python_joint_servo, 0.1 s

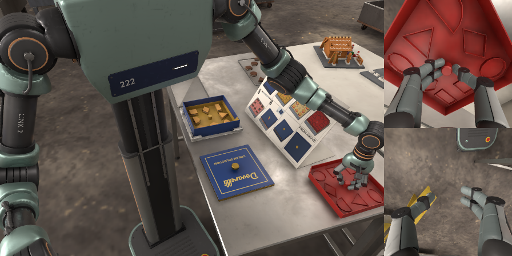R joints -1 27 113 29 -110 -79, 402 -339 185, 0 0 -100, 0 100 0, 50, tips 0 -34 145, 12 33 146, -12 33 146. L joints 11 38 54 39 -72 8, 412 565 27, 0 0 -100, -86 -51 0, 14, tips 0 16 145, 12 -14 146, -12 -16 147. Torso joints 936. Base. Camera 664 -195 822, -67 36 -65, 50 87 -4
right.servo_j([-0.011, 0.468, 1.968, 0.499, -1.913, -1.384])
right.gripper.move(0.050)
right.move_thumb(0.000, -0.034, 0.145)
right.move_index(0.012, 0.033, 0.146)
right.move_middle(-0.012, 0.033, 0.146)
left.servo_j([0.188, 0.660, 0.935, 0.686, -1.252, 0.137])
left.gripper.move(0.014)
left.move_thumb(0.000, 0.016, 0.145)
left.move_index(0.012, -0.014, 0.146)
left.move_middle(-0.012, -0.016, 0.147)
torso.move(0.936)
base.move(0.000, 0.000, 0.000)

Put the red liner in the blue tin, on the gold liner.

right.servo_j([-0.011, 0.469, 1.968, 0.500, -1.912, -1.384])
right.gripper.move(0.049)
left.servo_j([0.157, 0.690, 1.069, 0.701, -1.336, 0.148])
left.gripper.move(0.000)
left.move_thumb(0.000, 0.012, 0.144)
left.move_index(0.012, -0.012, 0.146)
left.move_middle(-0.012, -0.011, 0.145)
